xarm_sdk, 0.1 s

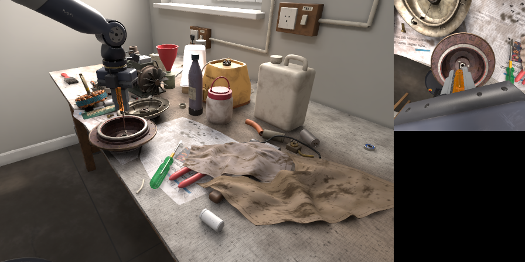R 588 48 128, 0 0 -100, 68 -74 -1, 19. Base. Camera 356 -702 461, 50 71 -49, 82 -57 0
arm.set_servo_cartesian([588.4, 48.4, 127.6, -179.6, 0.0, 42.6])
arm.set_gripper_position(147)
base.move(0.0, 0.0, 0.0)

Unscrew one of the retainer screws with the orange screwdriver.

arm.set_servo_cartesian([587.8, 47.8, 125.8, -180.0, 0.4, 20.3])
arm.set_gripper_position(2)
